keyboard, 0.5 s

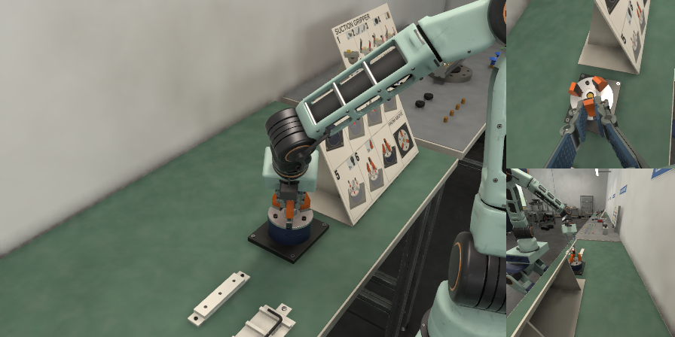R 79 598 812, 7 84 54, 99 0 -13, 15. Base. Camera 1573, 0 54 84, 100 0 0

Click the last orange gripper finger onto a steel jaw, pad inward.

> f12 w1 x15
